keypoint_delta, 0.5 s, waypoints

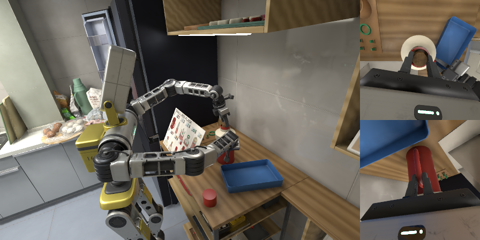R 195 668 863, 6 79 61, -99 -1 10, 13. L 206 540 952, 25 97 6, 23 0 -97, 34. Base. Camera 1630, -5 46 89, 99 12 0

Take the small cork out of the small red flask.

R500500500488500501513500499 L499479501493500532508500467 B500500500
